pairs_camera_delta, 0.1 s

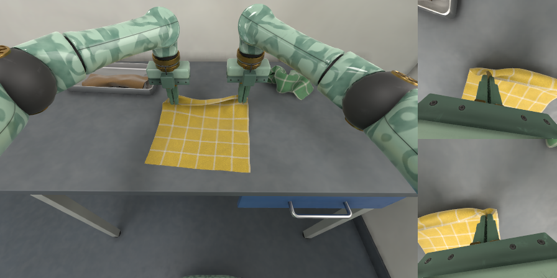R 106 -130 597, 0 61 79, 100 0 0, 2. L -110 -124 597, 0 61 79, 100 0 1, 3. Base. Head 0 52. Camera 1321, 0 -61 -79

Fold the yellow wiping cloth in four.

R: position x=-1 y=+0 z=+0 grip=+3 | L: position x=-1 y=+0 z=+0 grip=+3 | base forward=+2 left=+0 turn_left=+0.0 | head pan=+0.1 tilt=+0.0
